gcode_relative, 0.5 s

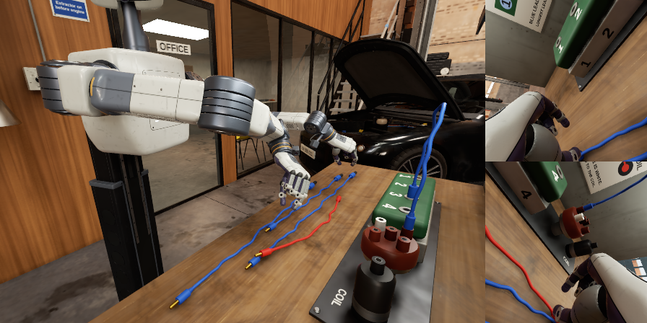R 498 0 903, -15 -45 -88, 88 -47 8, 11, tips 15 28 124, 15 65 126, 6 43 74, -10 40 66, -21 39 60. L 663 420 903, 16 44 -88, -97 21 -7, 20, tips 15 -23 124, 15 -71 125, 7 -44 74, -10 -40 65, -22 -39 60. Base. Camera 582 -568 1202, -34 89 -30, 94 35 -3

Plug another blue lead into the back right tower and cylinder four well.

T1 G91 G1 X-35.4 Y16.6 Z-38.1 A-11.6 B10.0 C3.0 S11.1
T2 G91 G1 X-20.8 Y48.4 Z-34.0 A15.3 B0.2 C-4.5 S19.6
